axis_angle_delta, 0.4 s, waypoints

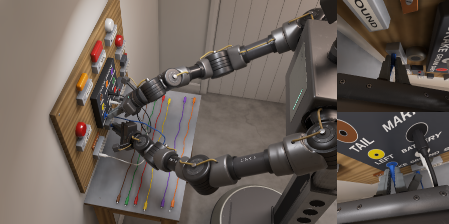R 762 57 1118, 76 23 -61, 1 -94 -34, 11. L 769 30 997, 77 -55 -33, 1 -50 86, 11. Base. Camera 389 861 2198, 11 -62 -78, -98 -20 1

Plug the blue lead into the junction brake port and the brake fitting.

right position: 0.6 0.0 0.4; rotation: 0.10 -0.90 -0.43 1.0; gripper: 0.0
left position: 0.5 0.1 0.4; rotation: 0.17 -0.60 0.78 0.8; gripper: 0.0
base: 0.0 0.0 0.0
